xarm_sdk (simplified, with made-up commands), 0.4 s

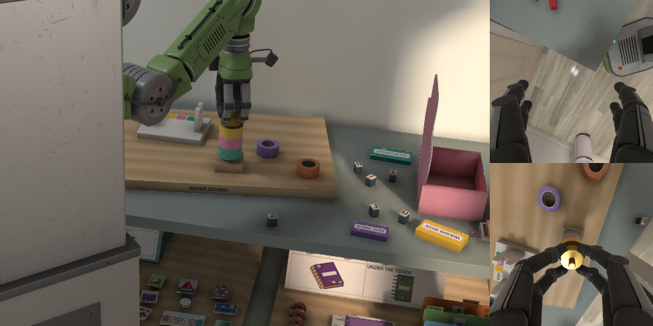R 206 -564 971, 0 0 -100, -93 37 0, 15, tips 20 -14 146, 18 17 146, -18 15 145, -18 -14 145. L 527 -25 986, 5 -12 -99, -93 35 -9, 126, tips 18 74 147, 18 -74 147, -18 -74 147, -18 74 147. Base. Camera -1071 347 1707, 70 -53 -48, -57 -82 6
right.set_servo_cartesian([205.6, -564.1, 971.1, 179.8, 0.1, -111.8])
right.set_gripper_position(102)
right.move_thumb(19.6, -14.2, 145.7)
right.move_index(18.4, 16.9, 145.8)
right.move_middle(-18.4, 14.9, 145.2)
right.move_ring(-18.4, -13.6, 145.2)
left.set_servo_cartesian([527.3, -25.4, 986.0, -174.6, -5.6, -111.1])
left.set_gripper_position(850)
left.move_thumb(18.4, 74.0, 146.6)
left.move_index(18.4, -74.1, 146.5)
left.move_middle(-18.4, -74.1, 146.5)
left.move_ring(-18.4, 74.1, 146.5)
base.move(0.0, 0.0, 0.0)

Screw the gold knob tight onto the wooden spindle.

right.set_servo_cartesian([206.8, -563.3, 959.2, 180.1, 0.3, -140.0])
right.set_gripper_position(3)
right.move_thumb(17.6, 7.7, 134.7)
right.move_index(18.4, -15.4, 128.7)
right.move_middle(-18.4, -14.3, 129.9)
right.move_ring(-18.4, 15.3, 129.2)
left.set_servo_cartesian([527.2, -25.0, 986.0, -174.6, -5.6, -111.1])
